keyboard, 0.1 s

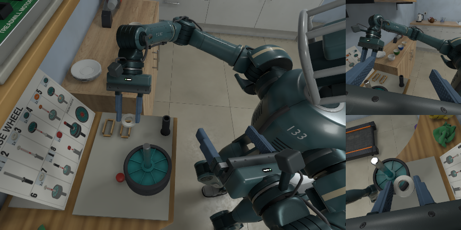R -88 489 345, -4 77 -63, -100 -1 5, 40. L 135 359 222, -30 22 93, 94 24 25, 110. Base. Camera 1625, 6 80 59, 100 -7 0

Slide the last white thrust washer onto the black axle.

R> d14 r5 s6 q1 x10
